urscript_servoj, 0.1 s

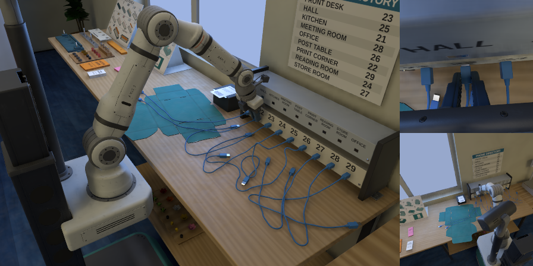R joints 3 25 105 4 25 -7, 663 -29 73, 42 0 -91, 0 -100 0, 14. Torso joints 353. Base. Camera -147 -878 745, 45 71 -55, 84 -54 0
servoj([0.0592, 0.4447, 1.8358, 0.0703, 0.4320, -0.1181])
rq_move(223)
set_torso([0.353])
set_base([0.000, 0.000, 0.0000])

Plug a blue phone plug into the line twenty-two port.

servoj([0.0558, 0.4758, 1.8021, 0.0619, 0.4165, -0.1089])
rq_move(255)
